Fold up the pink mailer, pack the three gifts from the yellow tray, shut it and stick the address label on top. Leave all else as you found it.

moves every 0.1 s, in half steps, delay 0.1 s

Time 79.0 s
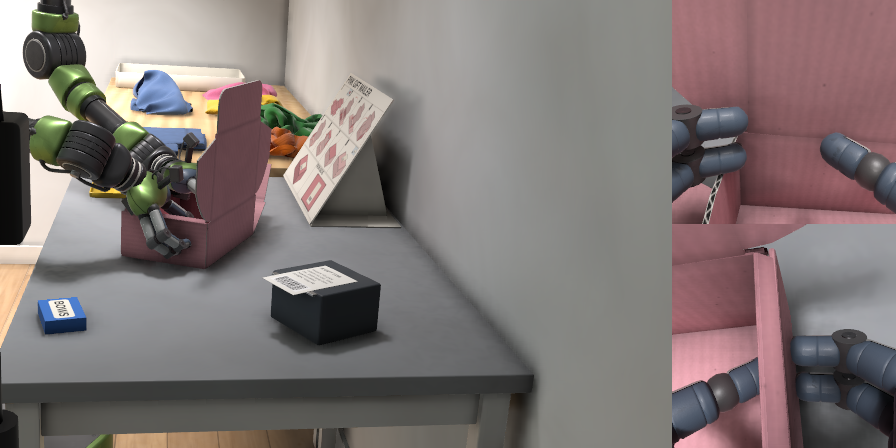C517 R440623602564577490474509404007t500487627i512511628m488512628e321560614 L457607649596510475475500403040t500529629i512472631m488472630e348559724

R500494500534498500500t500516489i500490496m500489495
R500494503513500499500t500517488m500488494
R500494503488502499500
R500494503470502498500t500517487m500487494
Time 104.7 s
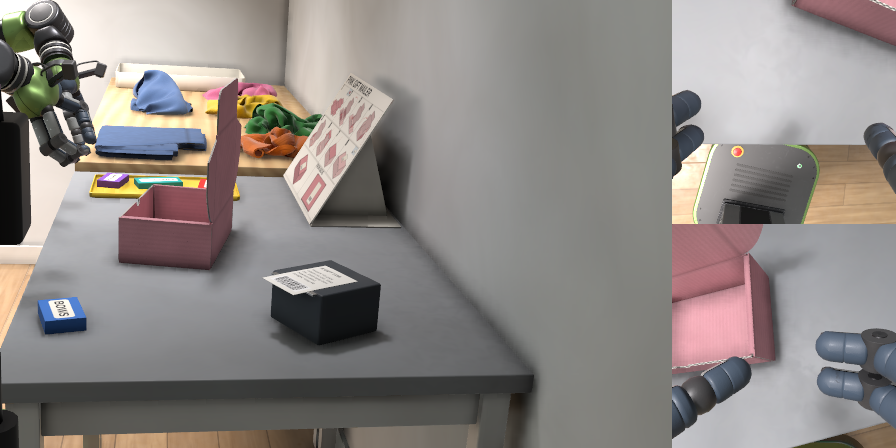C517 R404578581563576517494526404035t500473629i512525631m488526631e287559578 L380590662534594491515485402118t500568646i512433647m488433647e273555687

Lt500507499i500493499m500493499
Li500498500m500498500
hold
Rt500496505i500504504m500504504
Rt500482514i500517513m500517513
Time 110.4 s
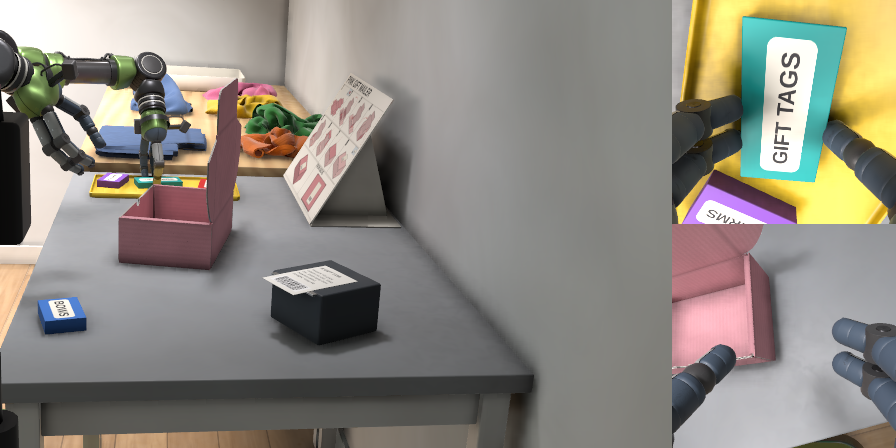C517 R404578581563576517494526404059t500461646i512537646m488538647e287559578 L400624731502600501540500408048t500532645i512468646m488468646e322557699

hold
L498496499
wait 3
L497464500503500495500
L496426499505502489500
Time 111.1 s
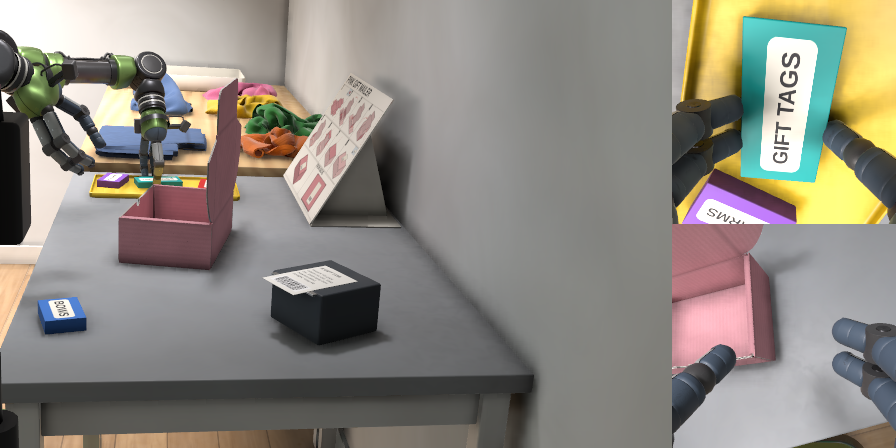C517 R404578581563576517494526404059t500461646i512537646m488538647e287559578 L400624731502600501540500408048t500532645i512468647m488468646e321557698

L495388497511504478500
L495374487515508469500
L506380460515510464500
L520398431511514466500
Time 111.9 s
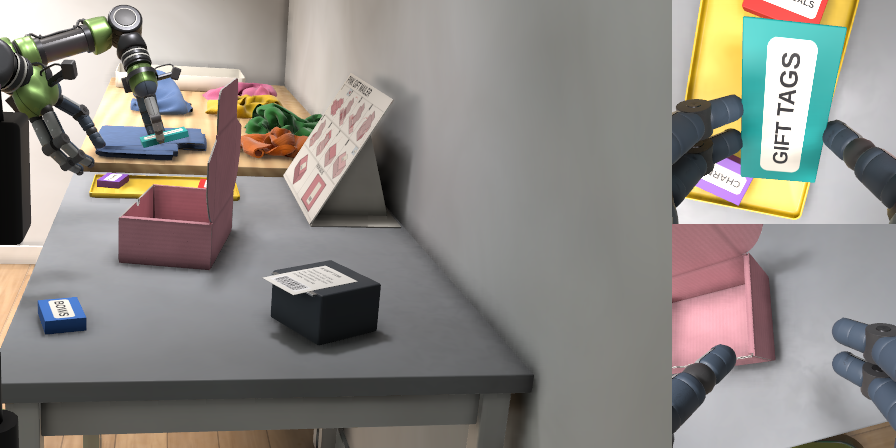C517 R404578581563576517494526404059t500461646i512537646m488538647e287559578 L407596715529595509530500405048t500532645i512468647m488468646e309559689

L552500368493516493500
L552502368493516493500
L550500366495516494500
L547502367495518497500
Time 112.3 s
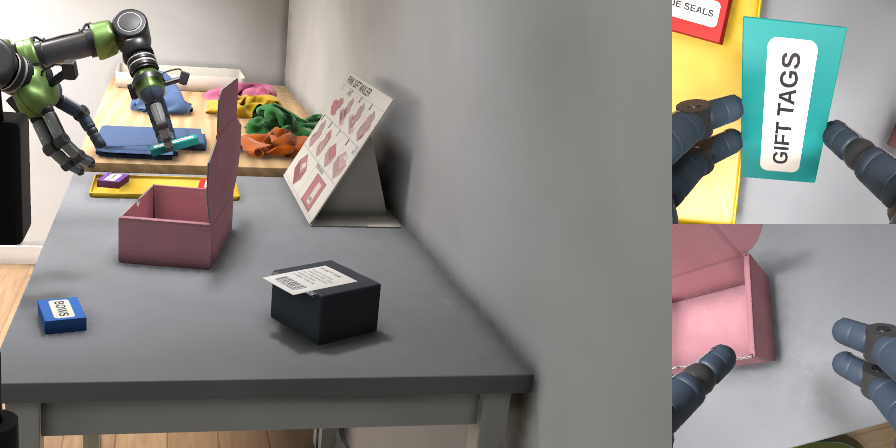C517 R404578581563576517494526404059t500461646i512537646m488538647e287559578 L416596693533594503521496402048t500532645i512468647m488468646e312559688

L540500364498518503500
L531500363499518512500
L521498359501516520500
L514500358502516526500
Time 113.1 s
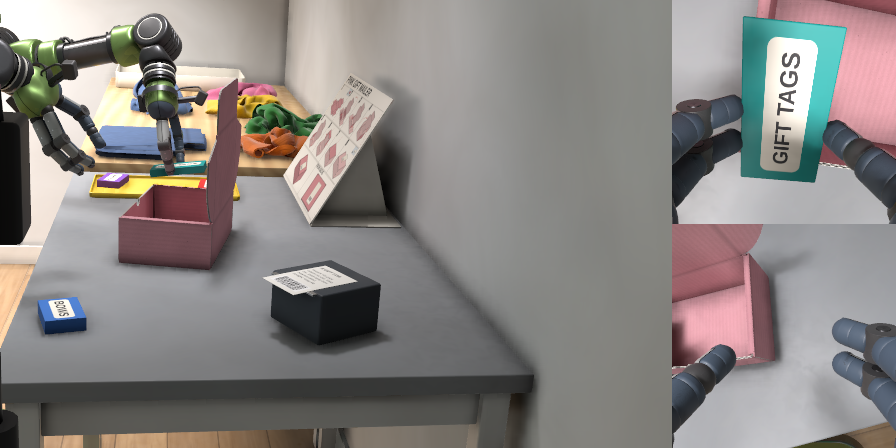C517 R404578581563576517494526404059t500461646i512537646m488538647e287559578 L424597646514599500503500400048t500532645i512468647m488468646e334554679

L509552401502512521500
L510592441
L509620477
L508626496
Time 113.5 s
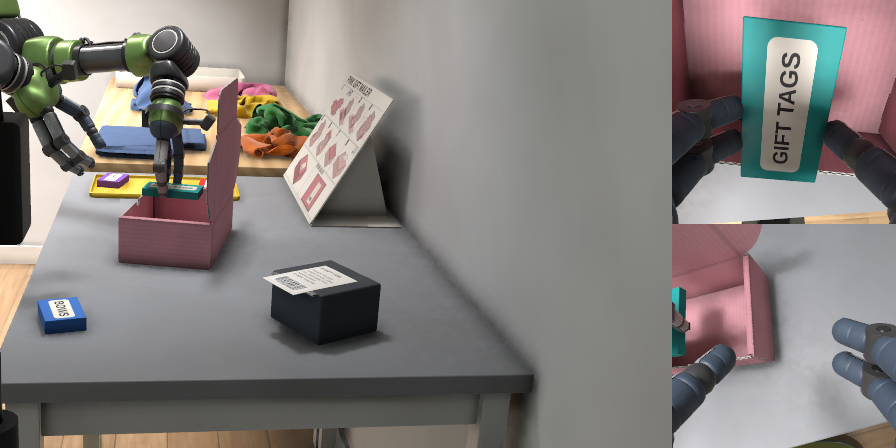C517 R404578581563576517494526404059t500461646i512537646m488538647e287559578 L426607630502600502496502400048t500532645i512468647m488468646e344549673

L503604502498500499500
L499576504
L500542503
hold
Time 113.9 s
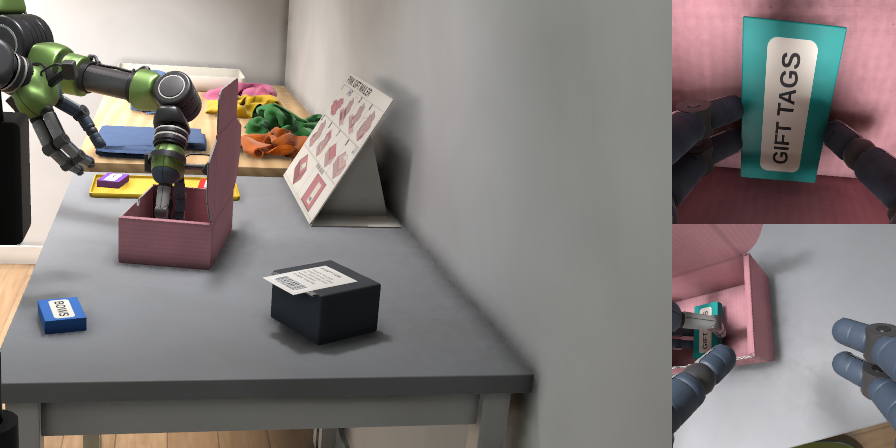C517 R404578581563576517494526404059t500461646i512537646m488538647e287559578 L427624630501600501496501400048t500532645i512468647m488468646e347548672

hold
hold
hold
hold
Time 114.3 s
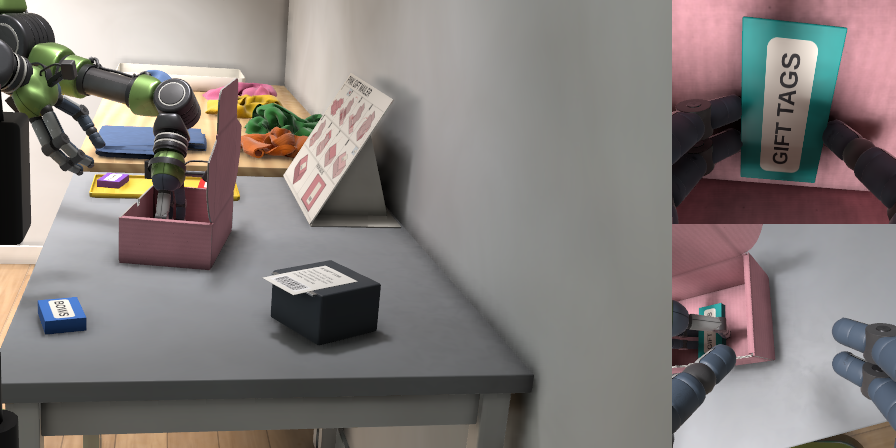C517 R404578581563576517494526404059t500461646i512537646m488538647e287559578 L427625630502600501496501400047t500532645i512468646m488468646e347548672

L499500502
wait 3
Lt500495499i500504499m500504499
Lt500499500i500501500m500501500
Lt500501500i500499500m500499500
Lt500503500i500497500m500497500
Lt500504500i500496500m500496500
Lt500507500i500494500m500494500
hold
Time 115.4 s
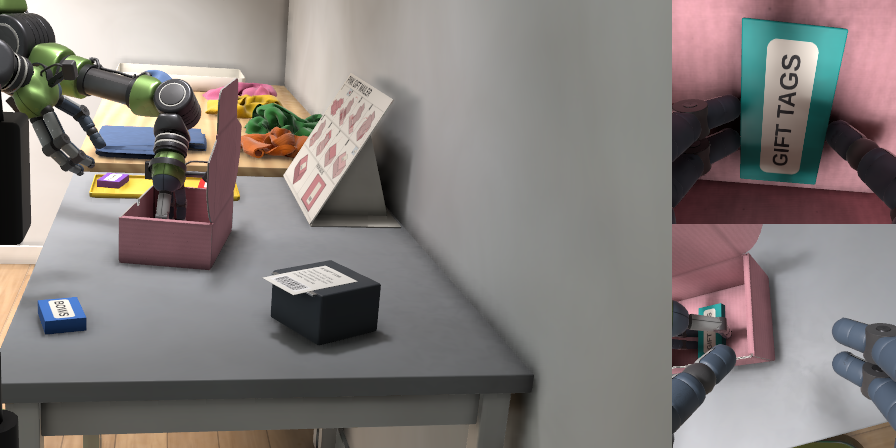C517 R404578581563576517494526404059t500461646i512537646m488538647e287559578 L428625630502600501496501400055t500536645i512464646m488464646e347548672

hold
hold
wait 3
L497486500t500507500i500493500m500493500
L497460500t500515500i500485500m500485500
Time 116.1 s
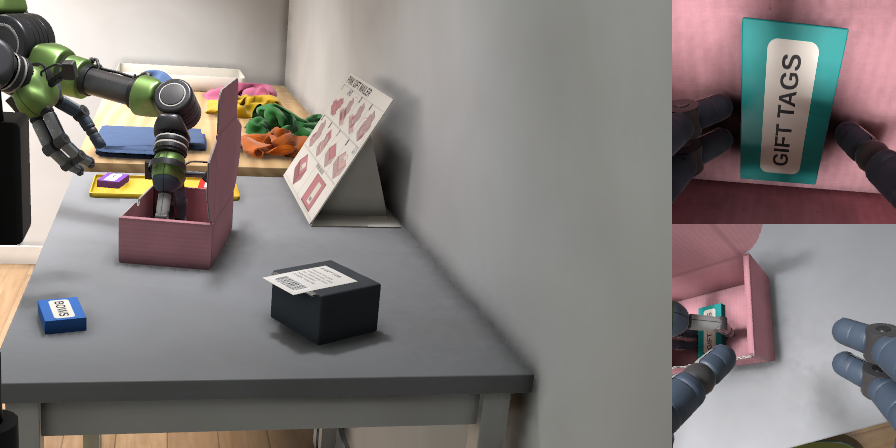C517 R404578581563576517494526404059t500461646i512537646m488538647e287559578 L427625630502600501496501400064t500541645i512460647m488460646e347548672

L494426501t500518500i500482500m500482500
L493394500m500487500
L489378509t500506500
L486382534499500494500
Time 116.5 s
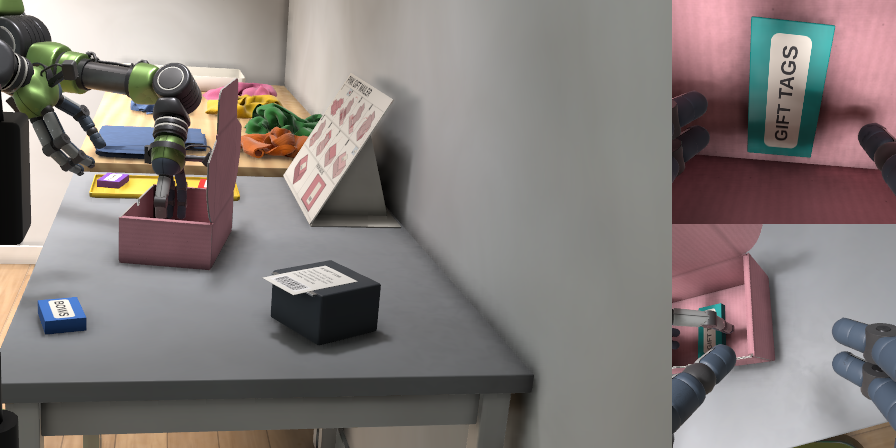C517 R404578581563576517494526404059t500461646i512537646m488538647e287559578 L427613630502600501496501400099t500559645i512443647m488443646e343550673

L484404567499498487500
L485440602498496479500
L486470627498496474500
L487490640498496472500
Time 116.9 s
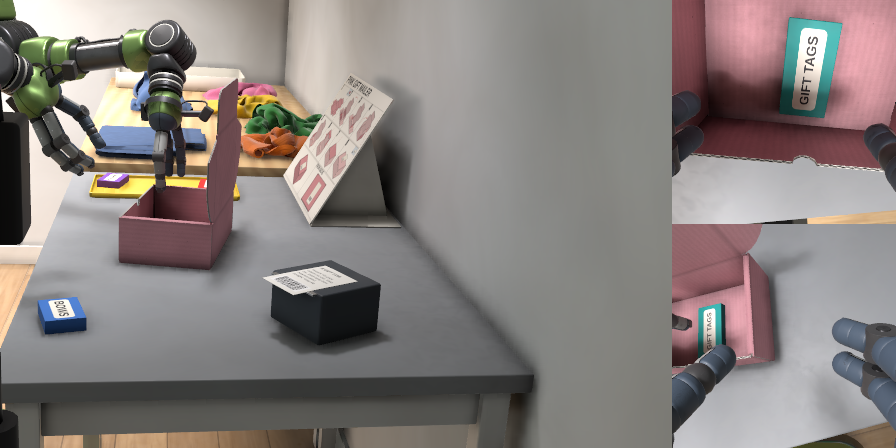C517 R404578581563576517495526404059t500461646i512537646m488538647e287559578 L425598641510599500498500400101t500559645i512442647m488442646e334554679

L487496643497496469500
L487496643497496469500
L490498642501496471500
L494500640503496475500
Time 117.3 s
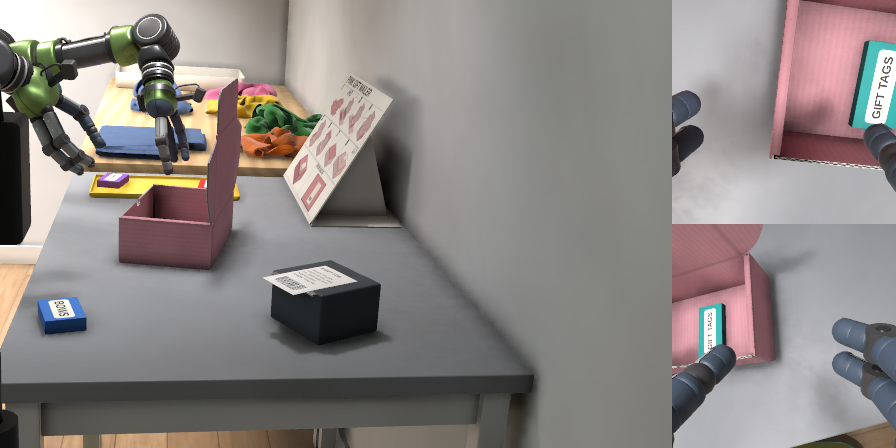C517 R404578581563576517495526404059t500461646i512537646m488538647e287559578 L423597665527596498500498400101t500559645i512442647m488442646e322558686

L501504640507496480500
L510508639509494484500
L514512640511494488500
L517514639512492489500
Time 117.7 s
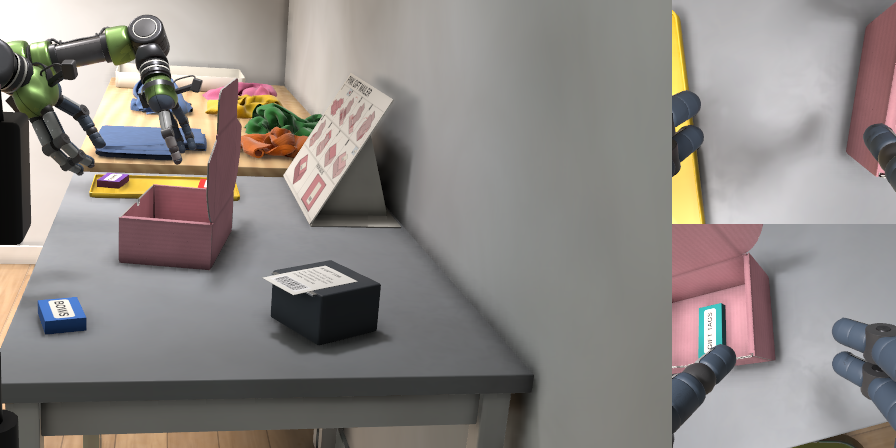C517 R404578581563576517495526404059t500461646i512537646m488538647e287559578 L424598688538592502502501400101t500559645i512442647m488442646e319558689

L518514638513492492500
L518514638513492492500
L518514638513492492500
L518514638513494492500
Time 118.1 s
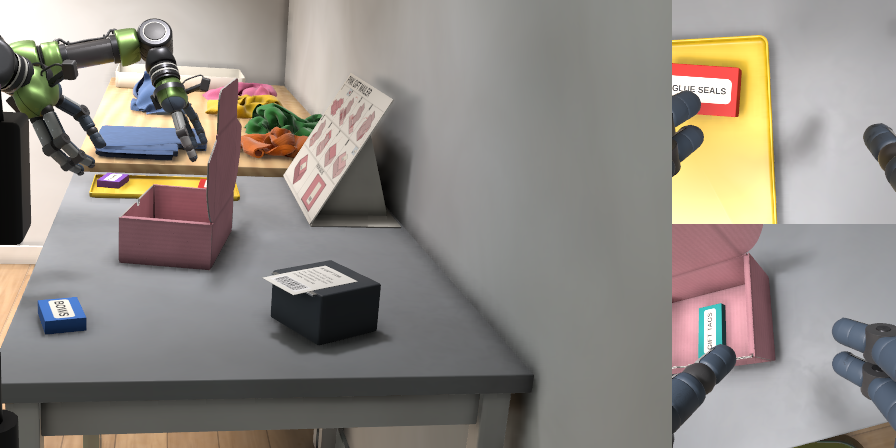C517 R404578581563576517495526404059t500461646i512537646m488538647e287559578 L427600711543590510506508400101t500559645i512442647m488442646e323557694

L515510621512494494500
L510506580508496496500
hold
hold
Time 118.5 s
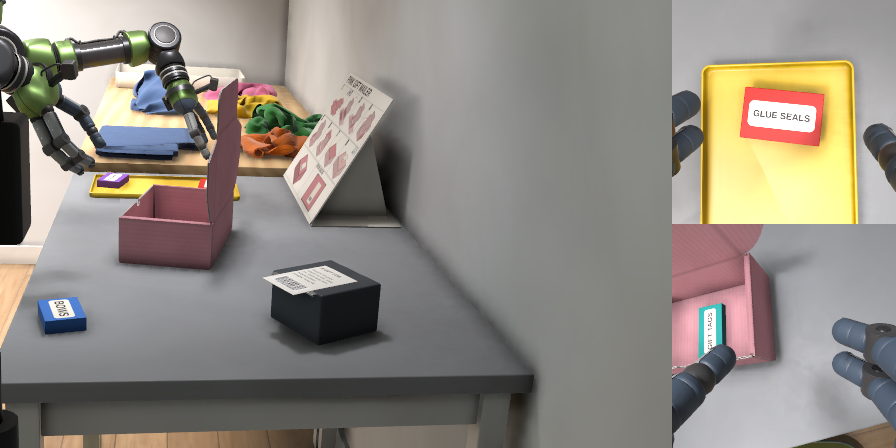C517 R404578582563576517494526404059t500461646i512537646m488538647e287559578 L430602730545588516510513401101t500559645i512442647m488442646e327556698

hold
hold
hold
hold
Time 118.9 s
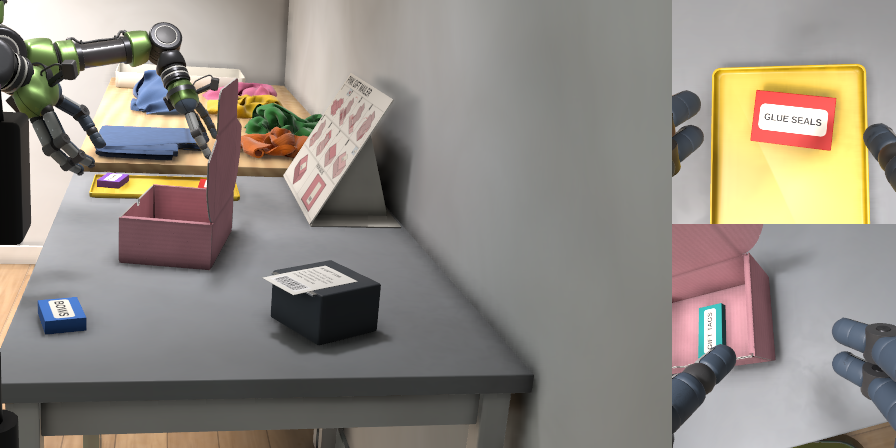C517 R404578581563576517494526404059t500461646i512537646m488538647e287559578 L430602730545588516510513401101t500559645i512442647m488442646e327556698

hold
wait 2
L498512499496500512500
L500526500492500526500
L502536501487500535500
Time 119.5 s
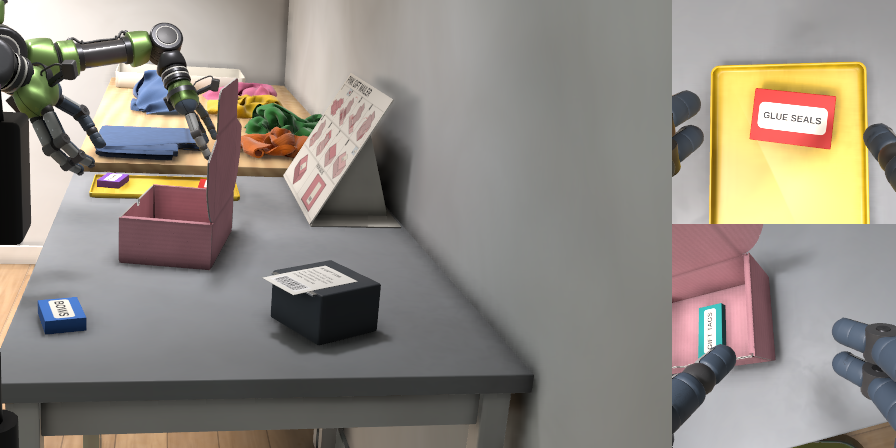C517 R404578581563576517494526404059t500461646i512537646m488538647e287559578 L430604730541590515509512401101t500559645i512442647m488442646e329555699

L503538502487500540500
L502540501487500540500
L502538501487500540500
L502538501487500540500
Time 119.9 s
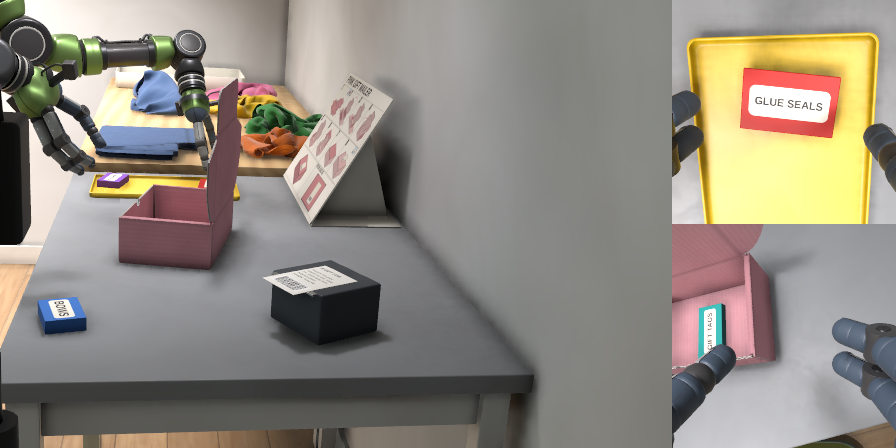C517 R405578582563576517494526404059t500461646i512537646m488538647e287559578 L430612730519598507507506400101t500559645i512442647m488442646e341550705

L502540501486500537500
L500546500490500527500
L497552500
L496544499
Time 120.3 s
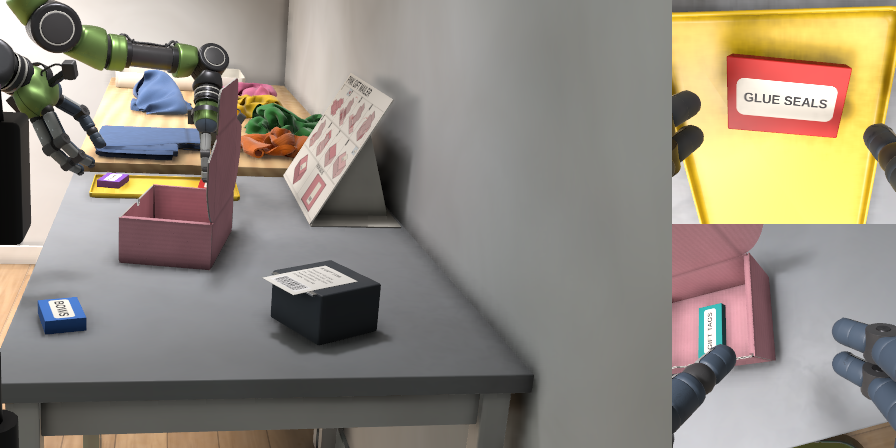C517 R405578582563576517494526404059t500461646i512537646m488538647e287559578 L430619731502600501507501400101t500559645i512442647m488442646e353542711

L497530500
L498514499
hold
hold
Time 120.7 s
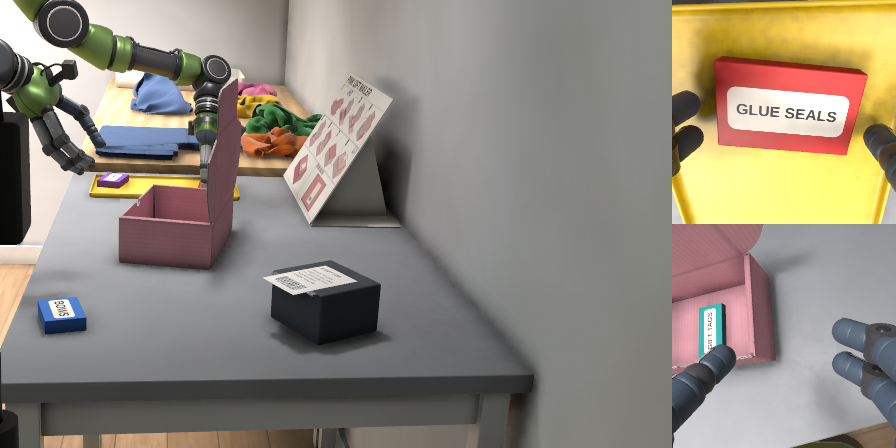C517 R404578582563576517494526404059t500461646i512537646m488538647e287559578 L430624731501600501507501400101t500559645i512442647m488442646e355540711

Lt500496500i500504500m500505500
L498498499t500488500i500512500m500513500
Lt500488500i500512500
Lt500498500i500501500m500502500
Lt500496500i500503500m500504500
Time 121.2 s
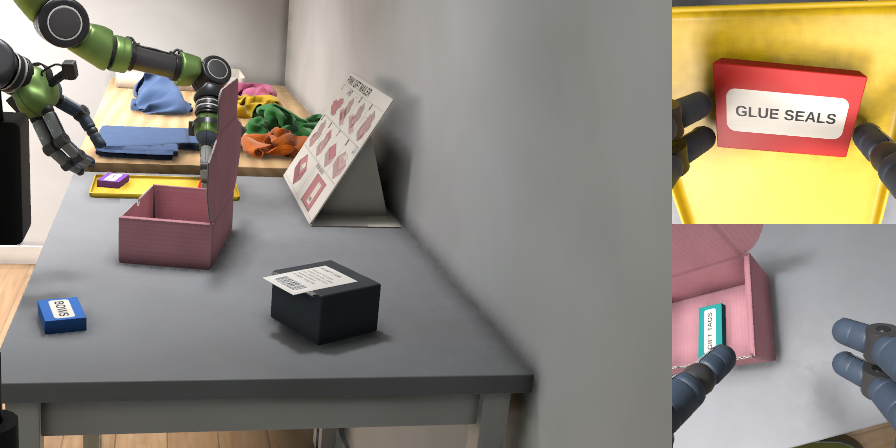C517 R404578582563576517494526404059t500461646i512537646m488538647e287559578 L430624731502600501507501400084t500551645i512450647m488450646e355540711

Lt500492500i500505500m500506500
Lt500490500i500508500m500508500
Lt500490500i500508500m500509500
Lt500490500i500508500
Lm500509500
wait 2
L498470499502500494500
L497440498504500488500
L494420498508500474500
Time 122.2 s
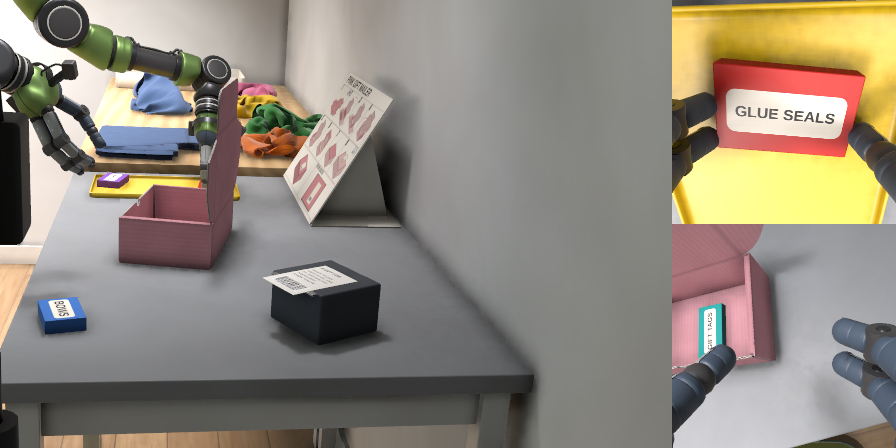C517 R405578582563576517494526403059t500461646i512537646m488538647e287559578 L431622731503600501507501400080t500549645i512452647m488452646e352542710

L491416496513502465500
L489418495514502459500
L489418488516502457500
L487420469514502456500
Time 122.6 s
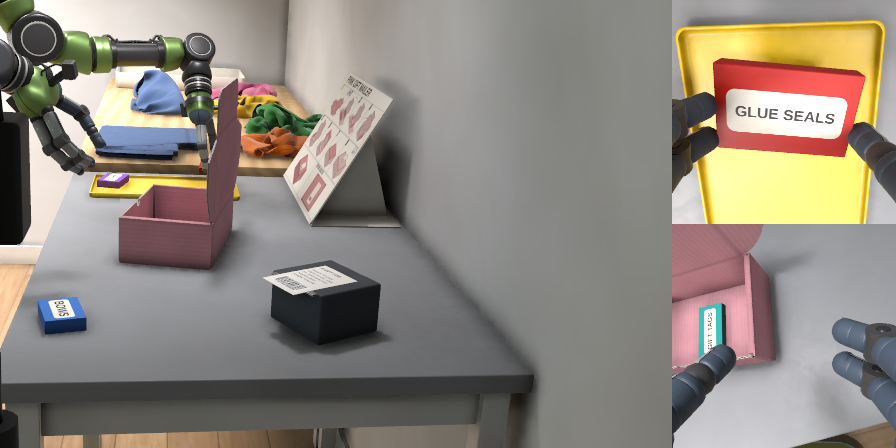C517 R404578582563576517494526404059t500461646i512537646m488538647e287559578 L430608730522597508507507400080t500549645i512452647m488452646e338551703

L485426445512502459500
L483444412505504472500
L481466389498506486500
L481486371491506499500
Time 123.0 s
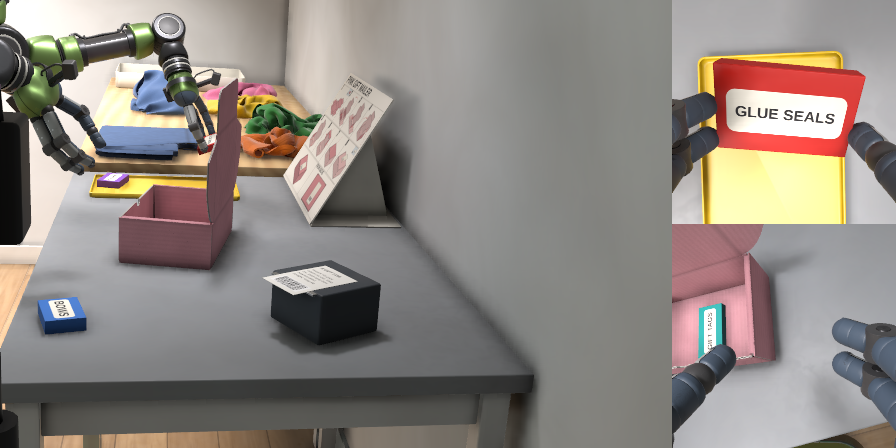C517 R404578582563576517494526404059t500461646i512537646m488538647e287559578 L428597721542590513507511401080t500549645i512452647m488452646e325557695

L480496366488506504500
L481500364488506506500
L480502366487506508500
L480502366489506509500
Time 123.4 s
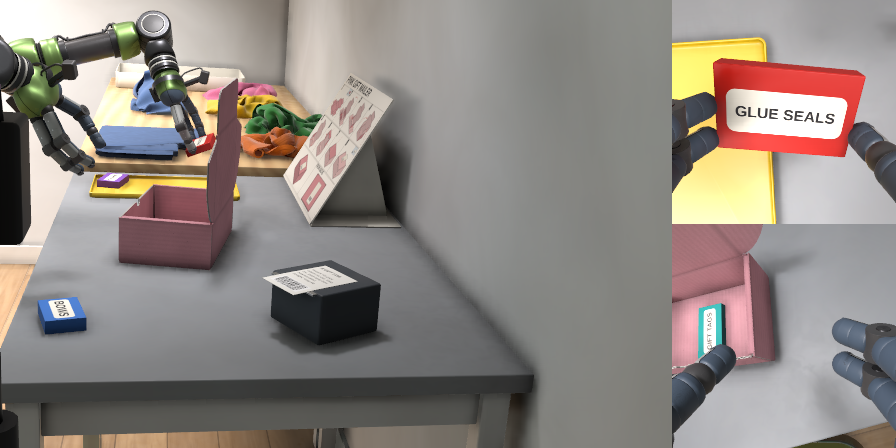C517 R405578581563576517494526404059t500461646i512537646m488538647e287559578 L426596699540591507504506400080t500549645i512452647m488452646e319558690

L482502365488506511500
L488500364491506516500
L495500364493504520500
L504500363498504523500
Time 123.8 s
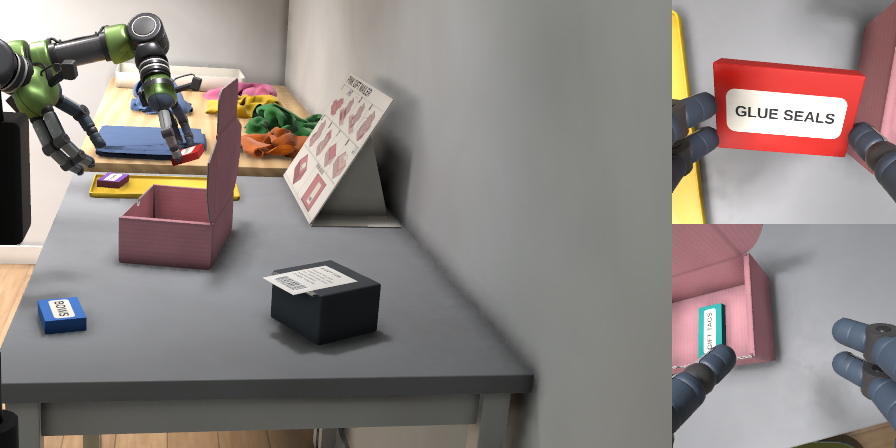C517 R404578581563576517494526404059t500461646i512537646m488538647e287559578 L423597676534594500500500400080t500549645i512452647m488452646e320558687

L508500364500504527500
L508498364502504528500
L508498364502504528500
L508500364502504528500
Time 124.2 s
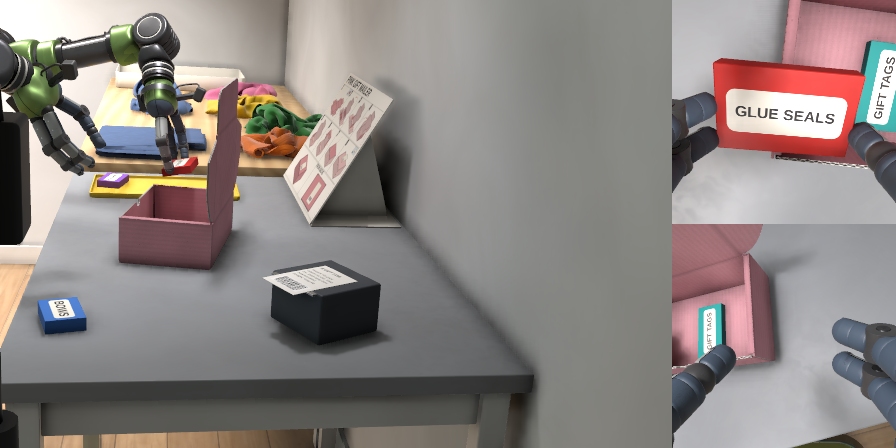C517 R405578581563576517494526404059t500461646i512537646m488538647e287559578 L424597653519598500499501400080t500549645i512452647m488452646e331555681

L509508369500504527500
L509540396501502523500
L511578429500502514500
L508608464
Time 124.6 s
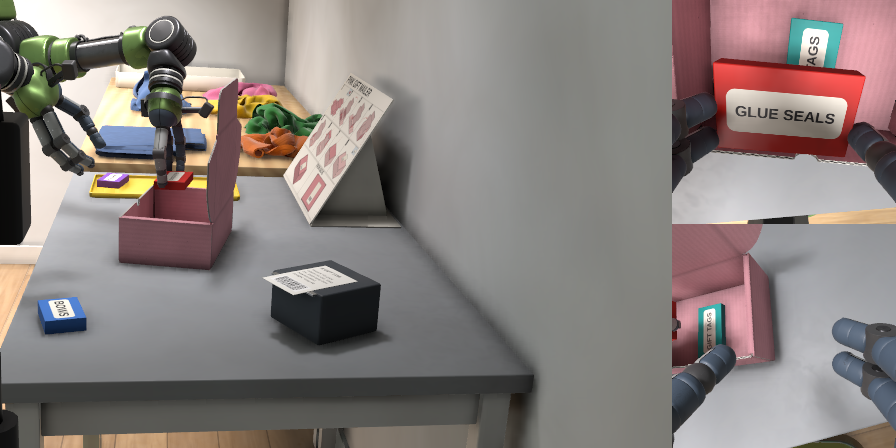C517 R404578581563576517494526404059t500461646i512537646m488538647e287559578 L426601633503600502497502400080t500549645i512452647m488452646e342550674

L508614489499500502500
L504596501
L502570504
L499538502
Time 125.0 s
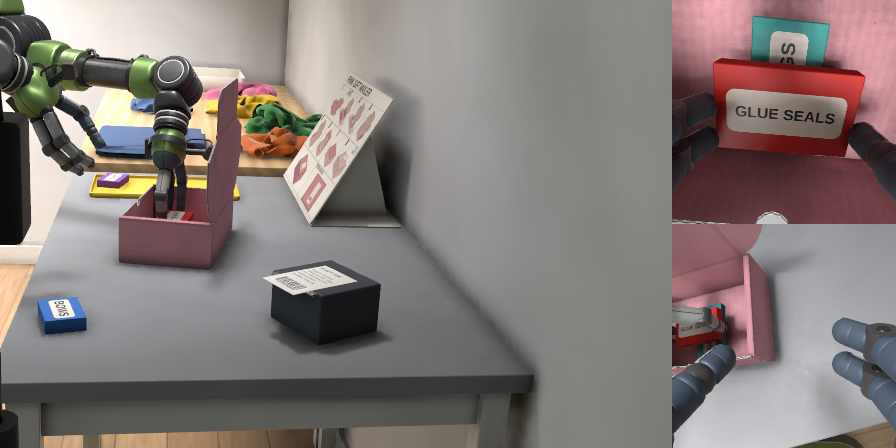C517 R404578581563576517494526404059t500461646i512537646m488538647e287559578 L427618630501600501496501400080t500549645i512452647m488452646e346548672

hold
hold
hold
hold
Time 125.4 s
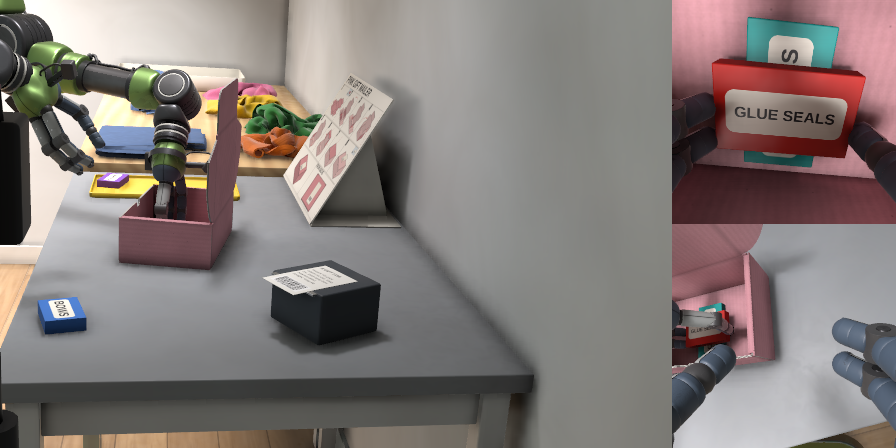C517 R404578581563576517495526404059t500461646i512537646m488538647e287559578 L427621630502600501497501400079t500548645i512452646m488452646e346548672

L500500500
hold
hold
hold
L499498502
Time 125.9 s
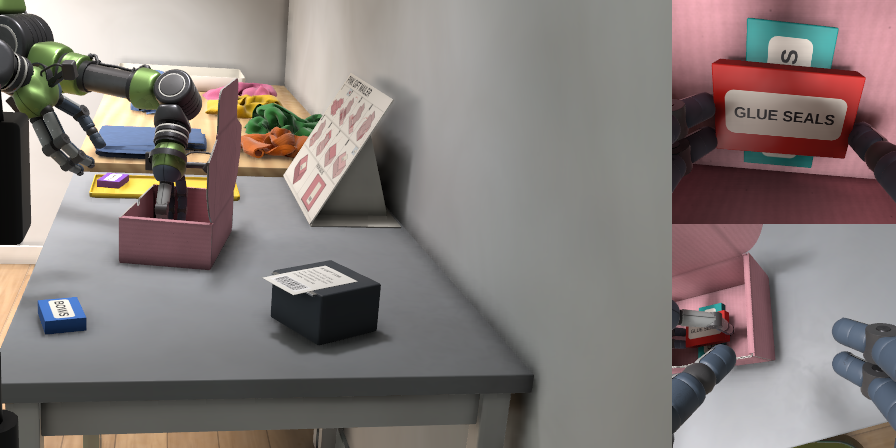C517 R404578581563576517494526404059t500461646i512537646m488538647e287559578 L428621630502600501496501400079t500548645i512452646m488452646e346548672

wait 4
L497500500t500495500i500504500m500505500
Lt500499500i500500501m500500501
Lt500502500i500498500m500498500
Lt500503500i500497500m500497500
Lt500504500i500497500m500497500
Lt500508500i500493500m500493500
Lt500506500i500495500m500494500
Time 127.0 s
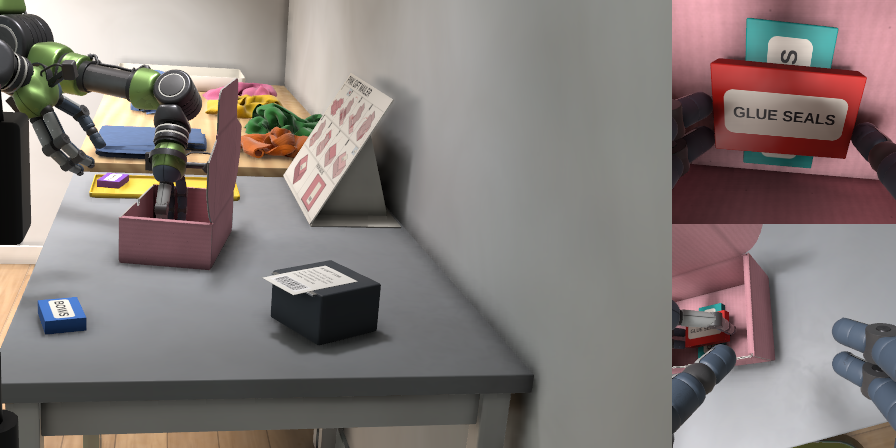C517 R404578581563576517494526404059t500461646i512537646m488538647e287559578 L428621630502600501496501400087t500552645i512448647m488448647e346548672

Lm500496500
hold
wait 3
L497484500t500491500i500508500m500508500
L496462502t500487500i500511500m500512500
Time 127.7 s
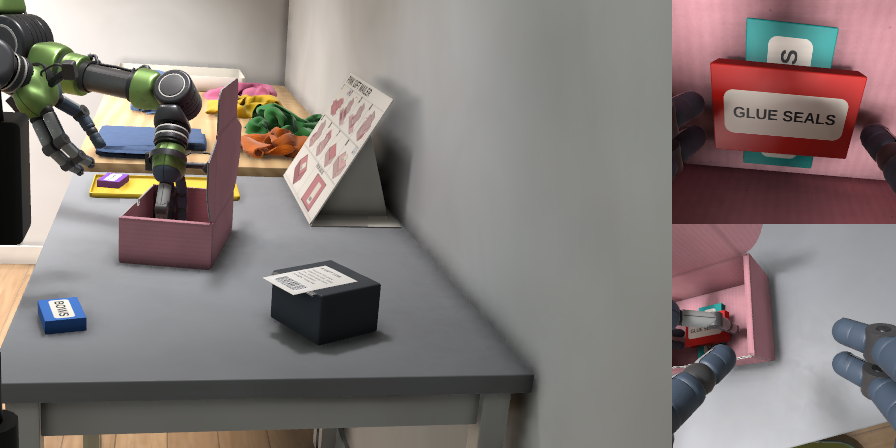C517 R404578581563576517494526404059t500461646i512537646m488538647e287559578 L428621630502600501496501400096t500557645i512444647m488444647e346548672

L493428503t500488500i500512500m500512500
L490398503t500499500i500501500m500501500
L486390517498494496500t500495500i500504500m500503500
L483402545496484492500t500496500i500503500m500503500
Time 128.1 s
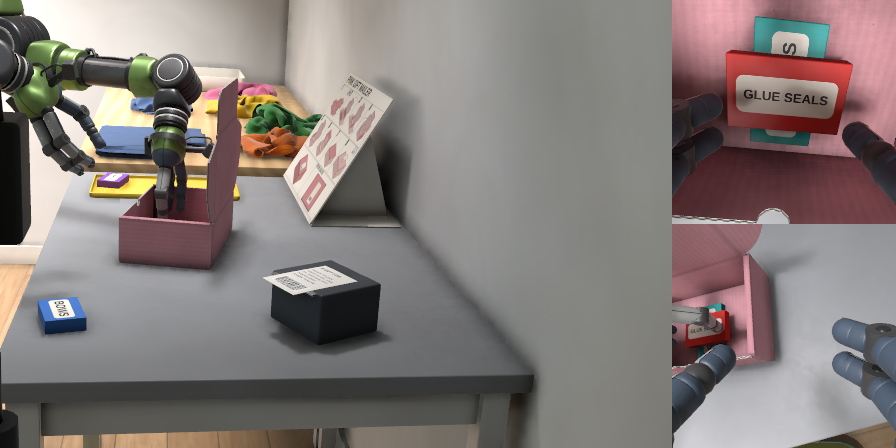C517 R404578581563576517494526404059t500461646i512537646m488538647e287559578 L427609630502600501497501400076t500547645i512454647m488454647e343550673

L484432575493474485500i500505500m500505500
L487462598491466481500i500501500m500501500
L489482610491462479500t500495500i500504500m500504500
L489492612492460477500t500500501i500501500m500502500
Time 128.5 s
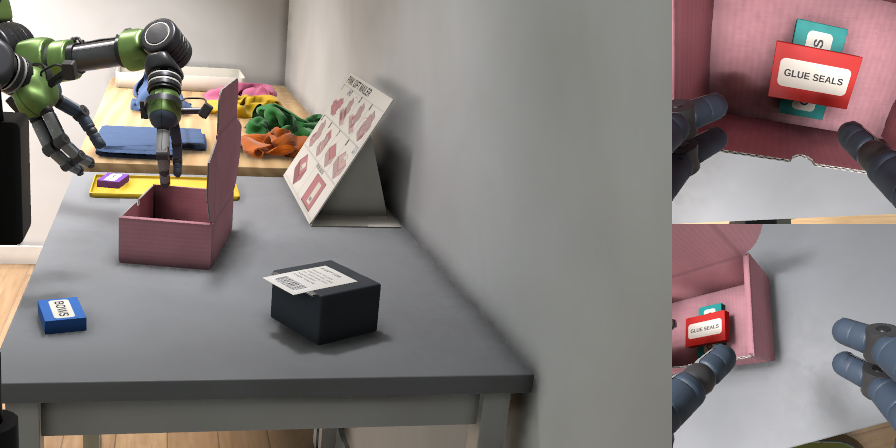C517 R404578581563576517495526404059t500461646i512537646m488538647e287559578 L425598642511599498511497401068t500542645i512458647m488457647e331555680

L489496612492460477500t500501500i500501500
L488498611492460477500
L488496611492460477500
L484496609492458477500
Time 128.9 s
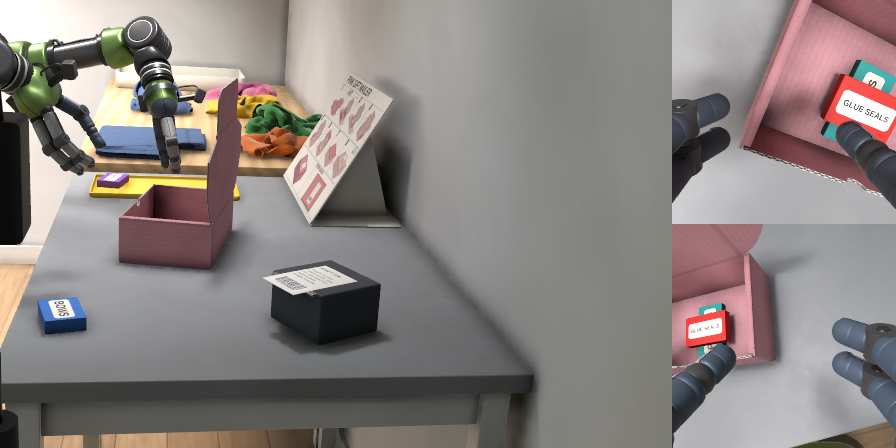C517 R404578581563576517495526404059t500461646i512537646m488538647e287559578 L424597660524597496533488406066t500542646i512459647m488459647e317559685

L476498608492456480500
L463502604493456485500
L450506599493454493500
L439508594494454498500
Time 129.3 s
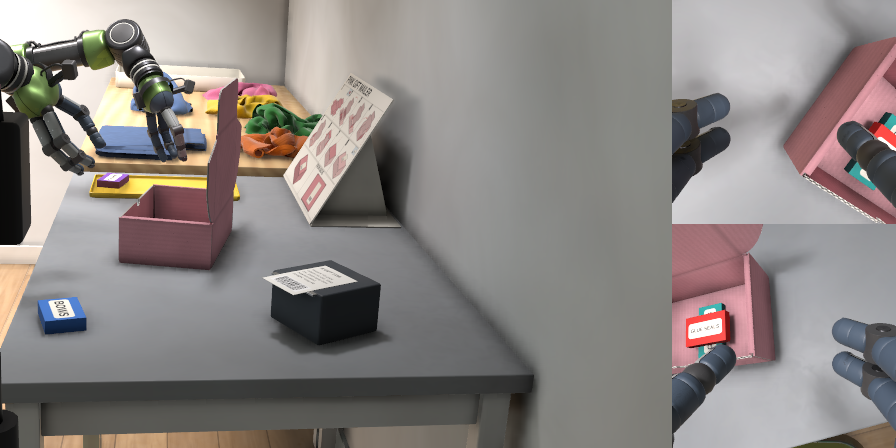C517 R404578581563576517495526404059t500461646i512537646m488538647e287559578 L420597678535594499553480418066t500542645i512459647m488459647e304560686

L429510590494454501500
L426510587493454503500
L425510586493452503500
L425510586494452505500
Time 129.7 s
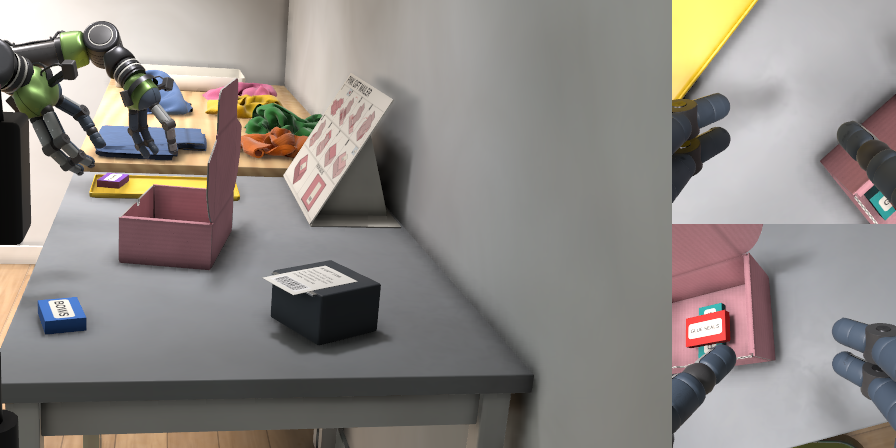C517 R404578581563576517495526404059t500461646i512537646m488538647e287559578 L408599693534594504573477435066t500542645i512459647m488459647e292559683

L423512585494454505500
L423510588494454505500
L423512588494454505500
L425510586494452505500
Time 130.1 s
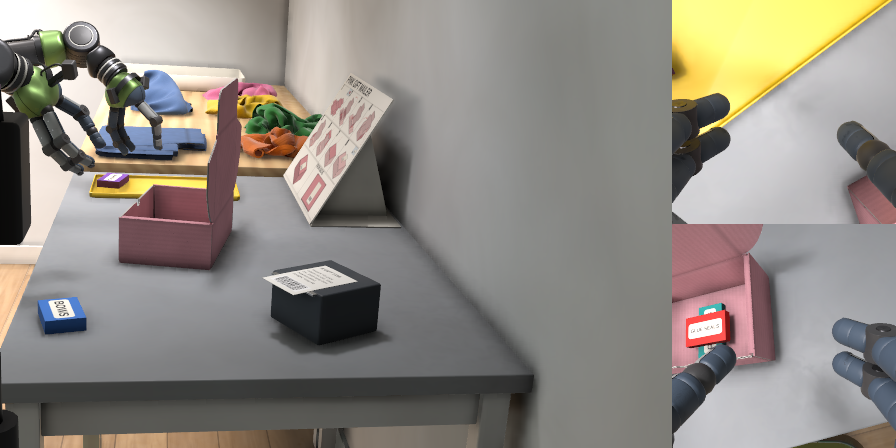C517 R404578581563576517495526404059t500461646i512537646m488538647e287559578 L396601708530595508588476458066t500542645i512459647m488459647e283557677

L425510586494452505500
L425510586495452504500
L437508573495462504500
L459506544496476502500
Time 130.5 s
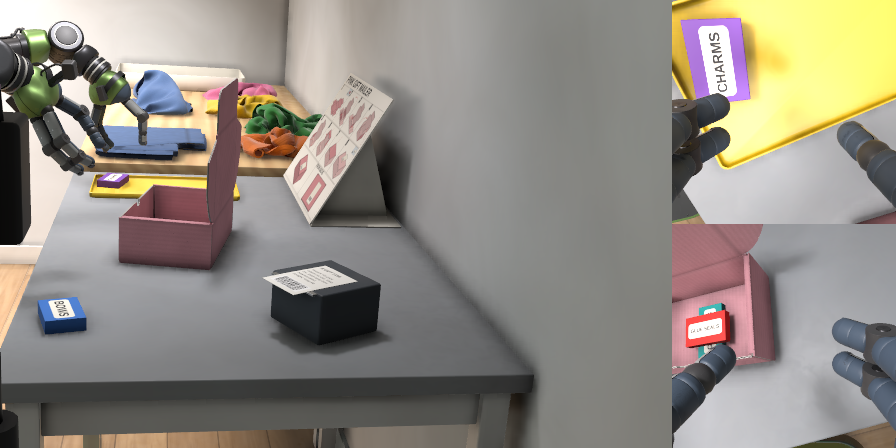C517 R404578581563576517495526404059t500461646i512537646m488538647e287559578 L383602722524596512596477485066t500542645i512459647m488459647e281556670

L482502519499490502500
hold
hold
hold
